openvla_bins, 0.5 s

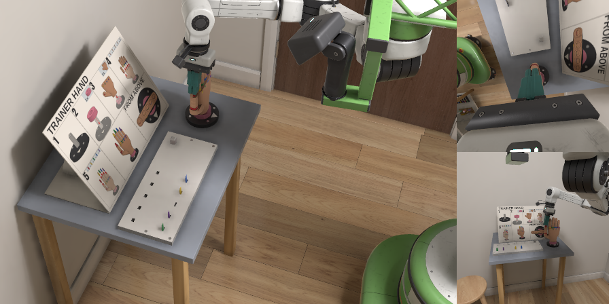R -94 -174 2066, -8 76 64, -95 -26 19, 1. Base. Camera 1641, 3 -65 -76

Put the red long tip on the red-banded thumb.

128 130 131 128 128 127 39 128 128 128
